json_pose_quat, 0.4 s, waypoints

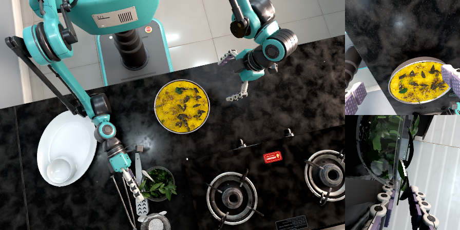R 825 -37 920, 95 29 -11, 12 -1 99, 21. L 512 338 1022, -1 -37 -93, 100 -3 0, 116. Camera 738 112 1863, -18 3 -98, 22 98 -1
{"right": {"position": [0.825, -0.037, 0.920], "rotation": [0.384, 0.456, 0.588, 0.546], "gripper": 0.021}, "left": {"position": [0.512, 0.338, 1.022], "rotation": [0.133, 0.704, 0.684, -0.136], "gripper": 0.116}}

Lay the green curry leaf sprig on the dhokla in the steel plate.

{"right": {"rotation": [0.387, 0.454, 0.588, 0.547], "gripper": 0.008}}
